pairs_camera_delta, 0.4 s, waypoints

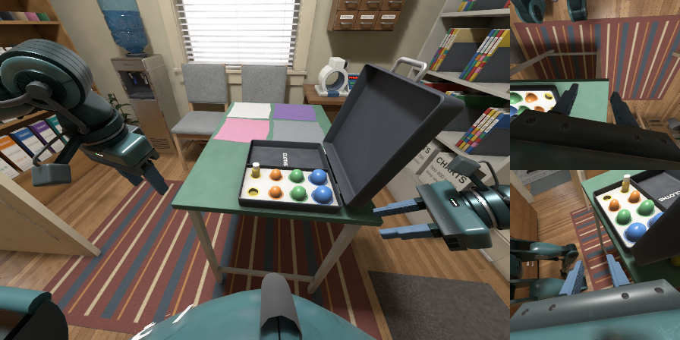R 267 108 357, -74 35 58, 28 -62 74, 42. L -220 28 355, 6 64 76, -93 -24 27, 60. Base. Head 6 40. Camera 419, 0 -76 -65

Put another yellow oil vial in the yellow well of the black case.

R: position x=+81 y=-3 z=+6 rotation rx=+0.1 ry=-5.9 rz=-4.8 | L: position x=+0 y=+0 z=+0 | base forward=+0 left=+0 turn_left=+0.0
